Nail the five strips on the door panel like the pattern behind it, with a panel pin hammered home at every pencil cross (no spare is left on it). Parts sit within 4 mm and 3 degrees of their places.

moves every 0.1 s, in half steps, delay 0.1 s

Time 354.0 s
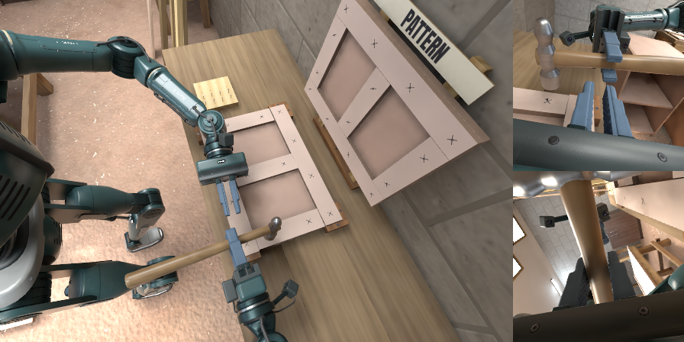C564 R500635279466508594486598487025e459611182 L499632287525517405403500475013e427614386

R489456490503498490500
R518654527467508532500
R509552509494502513500
R479352475533492466500e487454464
R489460490503498490500e500478486
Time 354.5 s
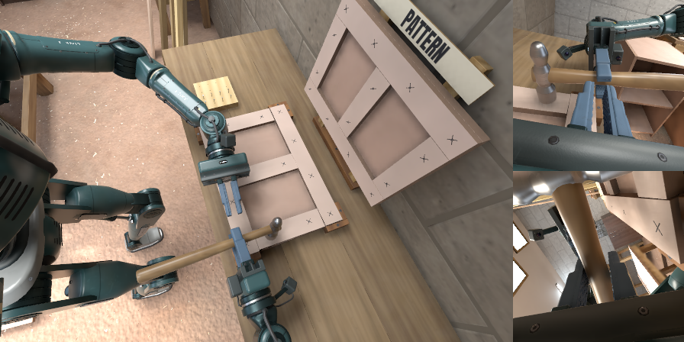C564 R499624277465504593492599493024e458607179 L499632287525517405403500475013e427614386

R518650527468508530500e519542539
R509548509494502511500e504518513
R477350475533492466500e485456464
R489458490505498491500
R518654527467508532500
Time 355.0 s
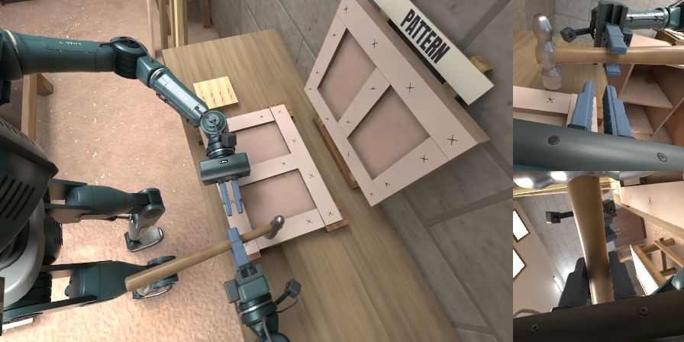C564 R497615275464502593501600498024e458606179 L498632287525517405403500475013e427614386

R509546509494502511500
R477348475533492464500
R489454490505498491500
R519652525467508532500
R509550509494502511500
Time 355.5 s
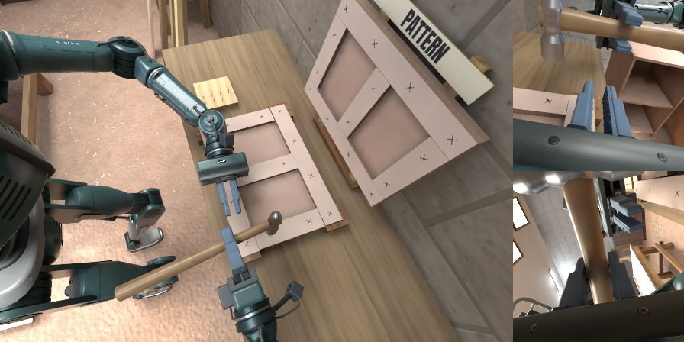C564 R499633278465508593486598486024e459611183 L498632287525517405403500475013e427614386

R477348475533490464500e487452462
R489456490503498490500
R519646525470508530500
R507550509494502511500
R477352475533492466500
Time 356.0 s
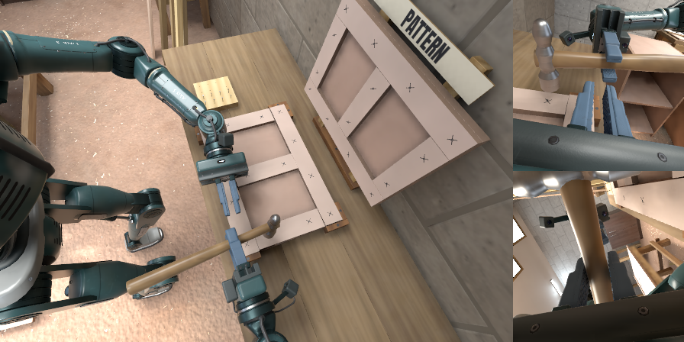C564 R500635279465507593486598487024e459611182 L499632287525517405403500475013e427614386

R489458490503498490500
R518652527467508532500
R509550509494502513500
R478348473533492464500e487450462
R489460490503498490500
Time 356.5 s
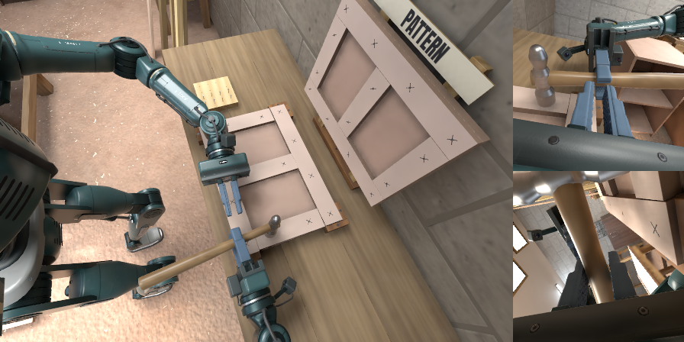C564 R497618275464502593498600497024e458606178 L499632287525517405403500475013e427614386

R520652527467508532500
R509548509494502511500
R477348475533490464500
R489452490506498489500
R520650527467510532500
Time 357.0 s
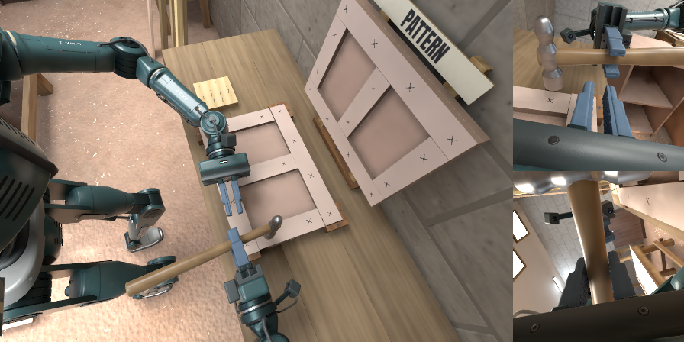C564 R497619275464505593499600495023e458607179 L498631287525517405403501475013e427614386

R517598525477508523500
R490416499507500479500
R482394487509498477500
R493454495
hold
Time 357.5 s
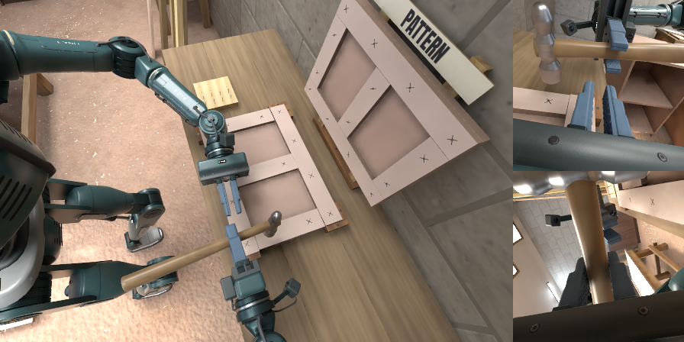C564 R497620277467509594497599489023e458606178 L498632287525517405403500475013e427614386

hold
hold
hold
R492450483518496486500e494482487
R488432472527494484500
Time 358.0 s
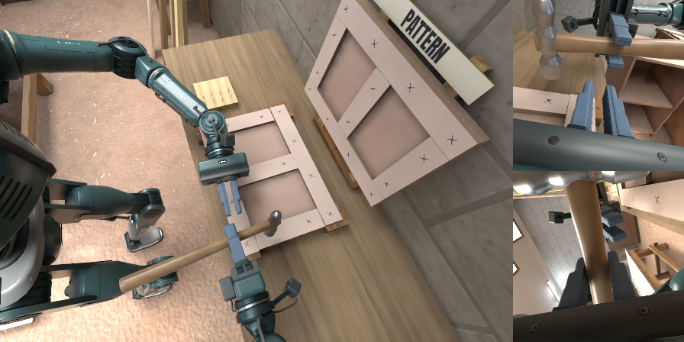C564 R497620277466507594497600491023e458605178 L499632287525517405403500475013e427614386

R510570499492504513500
R528700532460512543500
R505550511492502511500
R477350475533492466500
R491458491505498491500
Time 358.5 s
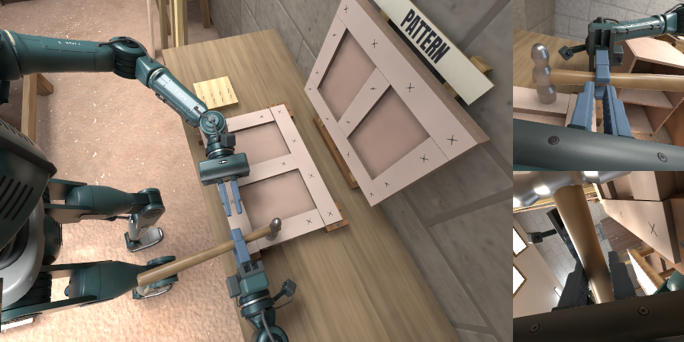C564 R499625276467505594493599493024e457606178 L499632287525517405403500475013e427614386

R518650527466508529500
R507548509494502511500
R480348473533490466500e485452462
R491460491503498492500e502478488
R518654527465508531500
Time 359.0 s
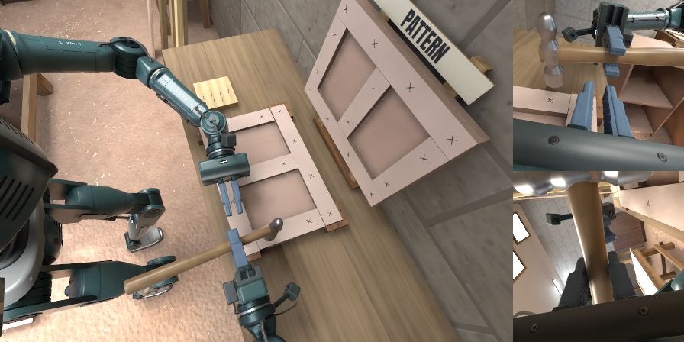C564 R497615274465502594501600498023e458606178 L498632287525517405403500475013e427613386

R507552509494502513500
R477346475535492467500
R489458490503498490500
R518652527466508529500
R509548509494502511500
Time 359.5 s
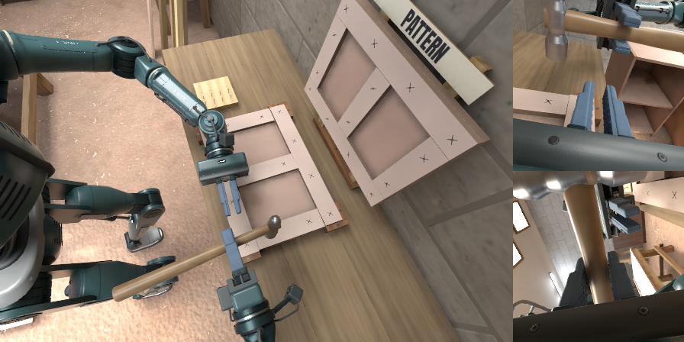C564 R498627276467508594493599489023e459610182 L498632287525517405403500475013e427614386

R479348475535492467500
R489458490505498491500
R516650527468508530500e519538537
R507550509494502511500e509510511
R480348473533492466500
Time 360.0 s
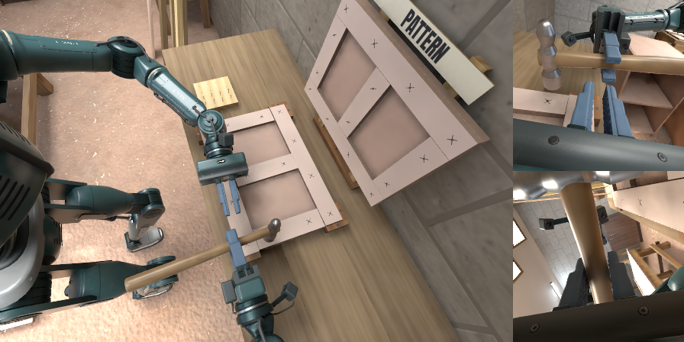C564 R500635278468509594486598486024e459610181 L499632287525517405403500475013e427614386

R489456490503498490500
R520654529463508531500
R517596525477508521500
R490418497509502479500
R480392485512498475500
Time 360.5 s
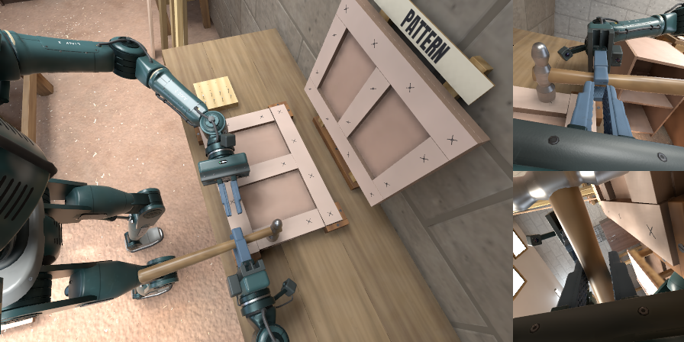C564 R500631278469511595489598485024e458607179 L499632287525517405403500475013e427614386

R491450495506498485500
hold
hold
R502500500502500498500 L491500523506500503500
R508502499504500499500 L485502548514498504500
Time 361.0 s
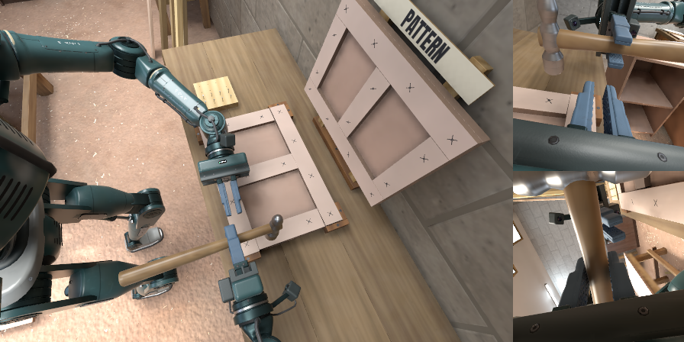C564 R498621277469509595498599490023e457605177 L498632287525517405403500475013e426612388

R510502499 L480502574522496505500
R506502501502500498500 L473502589525496508500
R506502501502500498500 L472502599527496508500e462422567
R508502499504500499500 L471504603527494508500
R508502499 L471504603525494508500
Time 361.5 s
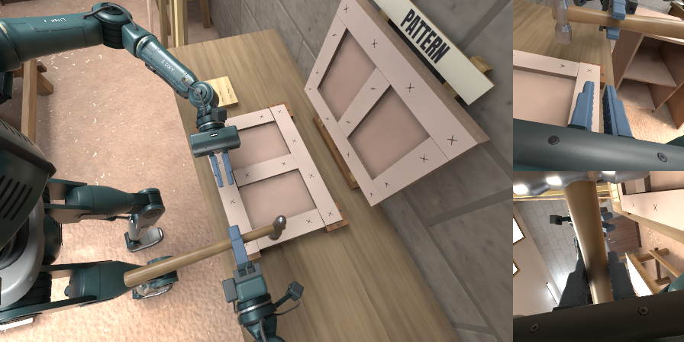C564 R500622277469507595498600493023e458607179 L491633313528541413405500470013e417595404

R506502501503500496500 L469504603521496507500
R506502501503498496500 L470504601517498506500
R508502499504498499500 L471504603513498506500
R510502499504500499500 L471504605512498504500
R508502501 L472504601508500501500
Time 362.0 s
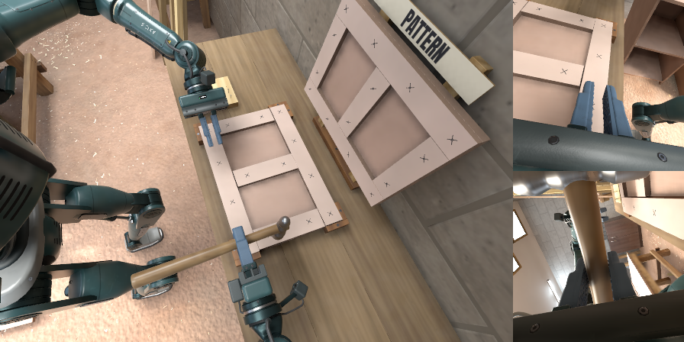C564 R502623277468504595499600495023e459609181 L484634339528554421406499466013e401587414

R506502501502500498500 L472506601e447492519
R506502501502500498500 L472508599e449494515
R506500499502500498500 L472506599498500500500e452500511
R506500499502500498500 L470506601496500499500e458502508
R506502501504500499500 L470508601496500499500e469502506
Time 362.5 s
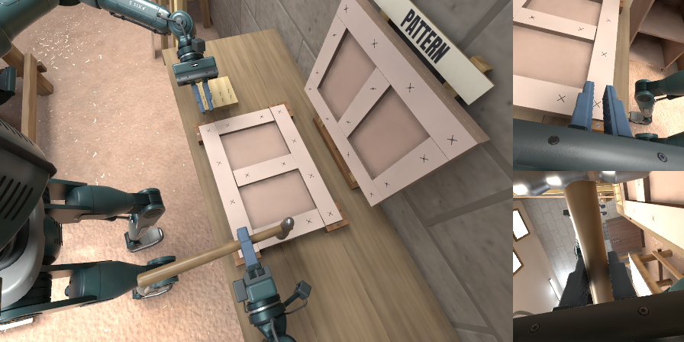C564 R504624277469503595500600497023e460610183 L476635366528555421406500466013e387587418

R506502501 L472506599496500499500e473498504
R506502499502500498500 L472508599496500499500
R508500499503500496500 L472512597496500499500
R508500501 L476534583
R506502501502500498500 L483556564498500500500
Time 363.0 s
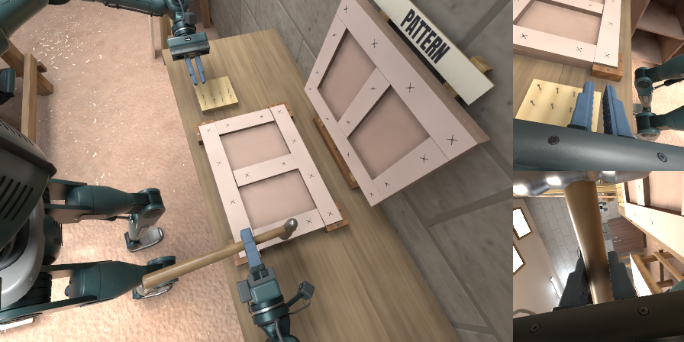C564 R506624277468501595501600499023e461612184 L468638393529552419406499466013e383588419

R506504501504500499500 L490560539
R506502501 L496550518
L497528506
R500498498
hold
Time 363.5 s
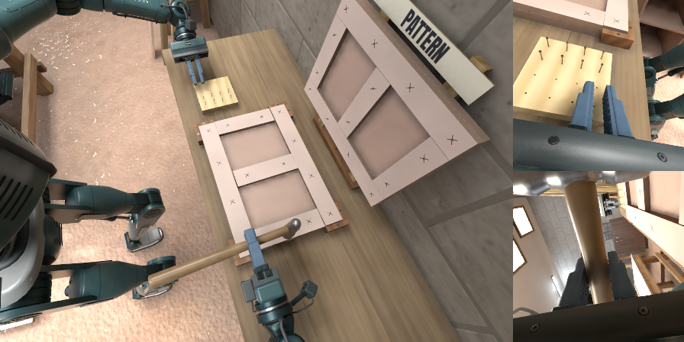C564 R507625277468500595501600501023e461613186 L466650400528551419406499466013e386593417

hold
L506504483502500500500
L513508465504500501500
R500498500 L514510456506500503500
L514510460
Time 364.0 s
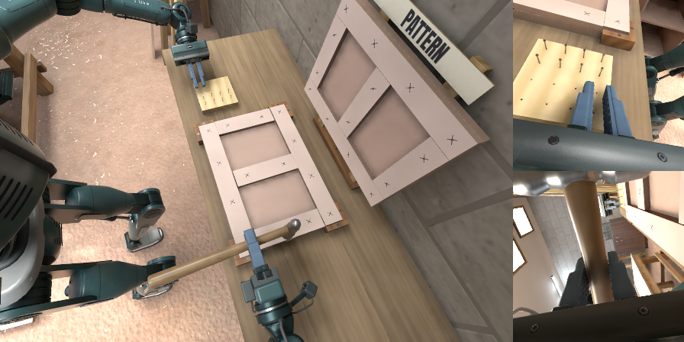C564 R507625277468500595501600501023e461613185 L467651395528553420406499467013e386593417

L510508469502500500500
L507506481
L503502490
L501500496
hold
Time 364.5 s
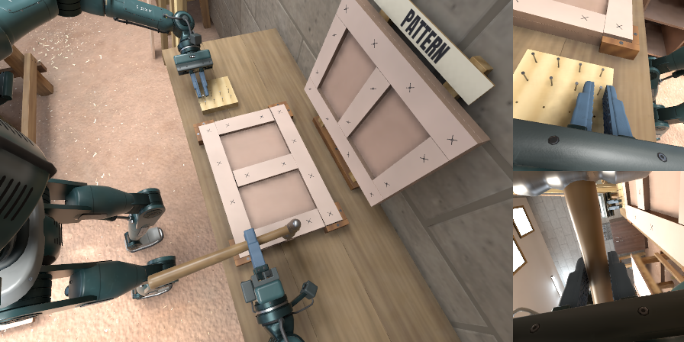C564 R507625277468500595501600501023e461613185 L470652389528555421406499466013e387593417

hold
L498500500500500500487
hold
hold
hold
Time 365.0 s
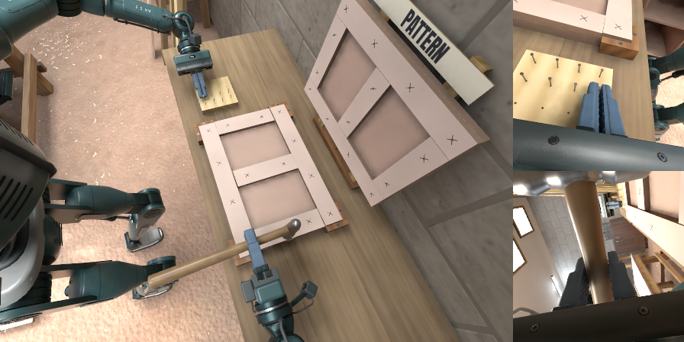C564 R507625277468500595501600501023e461613185 L469652389528555421406499466002e387593417

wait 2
L500480500502500500507
L501458496
L507450479e493476505
L515458454e504482503
L522476426e512492500
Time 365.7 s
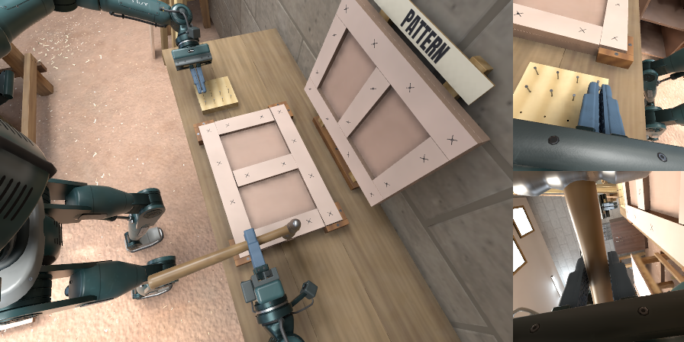C564 R508625277468500595501600501023e461613186 L471644384527555421406499466002e386589418

L527490405498500500507e521498497
L531498397
L533500398
L531500397498500500500
L530500399496500497500
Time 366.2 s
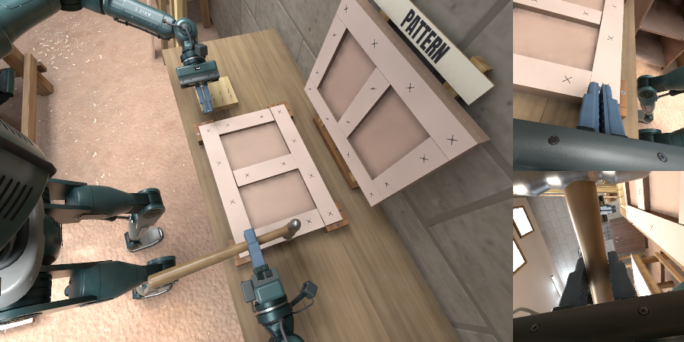C564 R507625277468500595501600501023e461613186 L479643360527555421406499467003e395590416

L531500397496500497500
L531498397496500497500e556508478
L530498399496500497500e558506474
L531498397494500497500e563504468
L530500399e564508463
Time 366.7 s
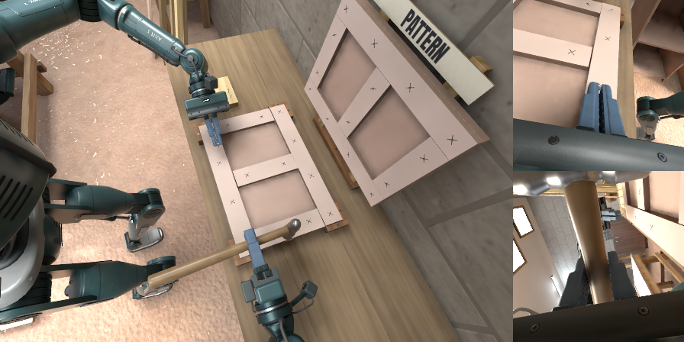C564 R507625277468500595501600501023e461613186 L487643332528551419406500467003e410593409

L530500401496500499500e562510458
L530500399494498497500e563510452
L533498398494498497500
L530498399494500497500
L530498399
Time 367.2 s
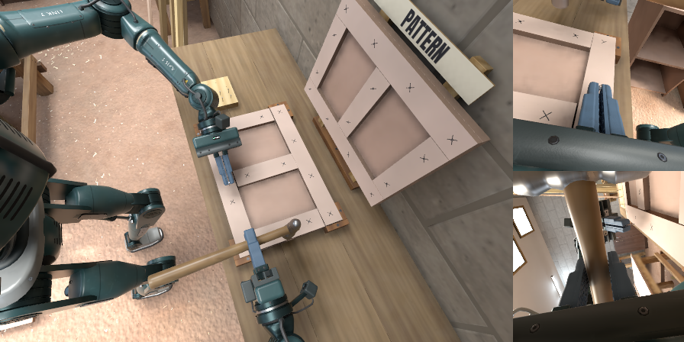C564 R507625277468500595501600501023e461613186 L496642305529547417406500467003e427595396

L530502399496500497500
L530504403496498497500
L526510415
L524514431
L514522456
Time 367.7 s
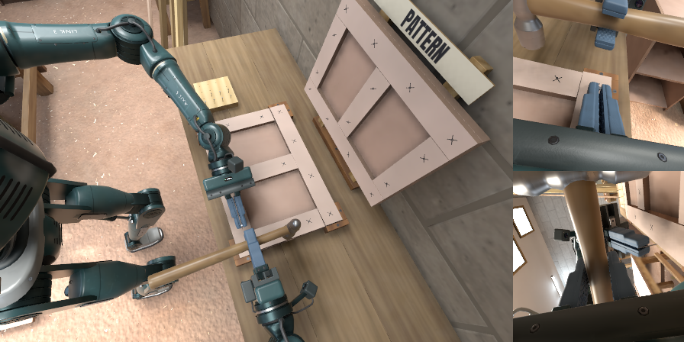C564 R507625277468500595501600501023e461613186 L504644280530544415406500467003e440599377

L507528481
L503524496
L500514500
L498510500
L498510500
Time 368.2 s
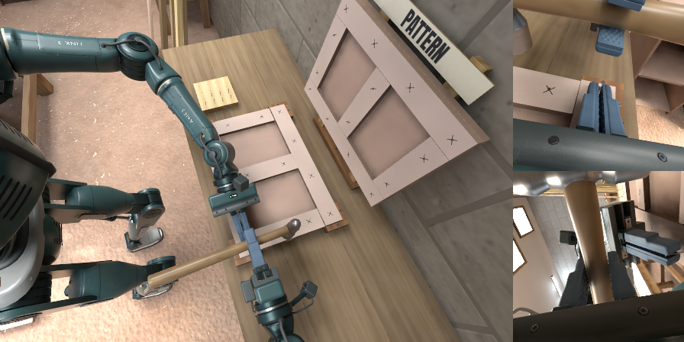C564 R507625277468500595501600501023e461613186 L506649275531544415406501466003e440603374

hold
L500508502
L500510502
hold
L498510502
